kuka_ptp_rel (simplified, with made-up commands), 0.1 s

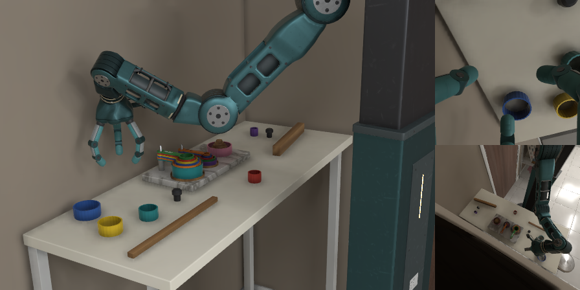R joints -43 38 84 -43 -111 -116, 483 276 121, 0 -1 -100, -74 67 0, 74, tips 0 -46 152, 39 23 153, -39 23 153. Torso joints 657. Base. Camera -588 1151 590, 62 -72 -31, -77 -64 -3

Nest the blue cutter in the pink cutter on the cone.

PTP_REL {A1 -2.06, A2 3.15, A3 -7.40, A4 0.47, A5 2.24, A6 4.25}
GRIP(74.4)
